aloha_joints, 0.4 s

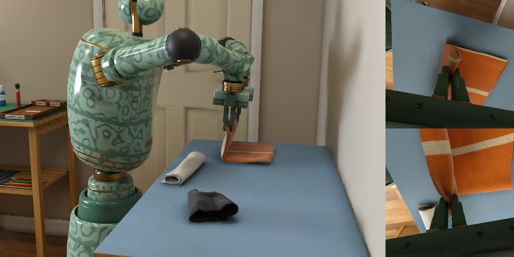R joints 122 33 -110 109 -101 93 -46, 463 -129 909, -8 0 -100, 100 -1 -8, 8. L joints 113 18 -99 98 135 -101 20, 469 35 909, -9 0 -100, 100 1 -9, 7. Torso joints 224. Base. Camera 629 -1610 1217, -18 96 -21, 98 19 1
[1.977, 0.313, -1.734, 1.715, 2.348, -1.755, 0.349, 0.07, 2.126, 0.577, -1.917, 1.909, -1.766, 1.618, -0.806, 0.07, 0.224, 0.000, 0.000, 0.000]

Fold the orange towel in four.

[1.929, 0.247, -1.726, 1.437, 2.433, -1.846, 0.185, 0.04, 2.088, 0.485, -1.944, 1.630, -1.703, 1.676, -1.033, 0.04, 0.224, 0.000, 0.000, 0.000]
